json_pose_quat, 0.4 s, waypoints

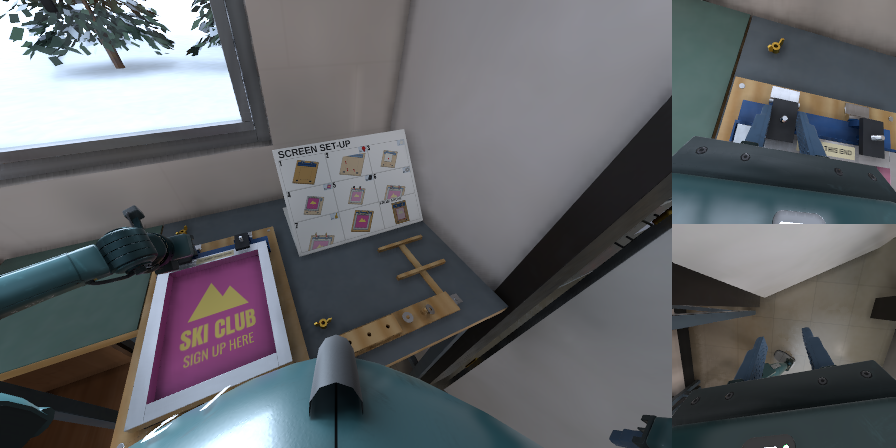R 120 -489 -9, 16 -19 -97, -77 -64 -1, 50. L 480 389 65, 61 24 -76, 37 -93 0, 35. Base. Head 0 43. Camera 112 0 506, 73 0 -68, 0 -100 0
{"right": {"position": [0.120, -0.489, -0.009], "rotation": [0.050, 0.898, -0.423, 0.115], "gripper": 0.050}, "left": {"position": [0.480, 0.389, 0.065], "rotation": [0.063, -0.921, -0.175, -0.342], "gripper": 0.035}, "base": [0.000, 0.000, 0.000], "head": [0.000, 0.750]}

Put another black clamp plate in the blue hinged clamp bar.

{"left": {"position": [0.480, 0.389, 0.059], "gripper": 0.025}}
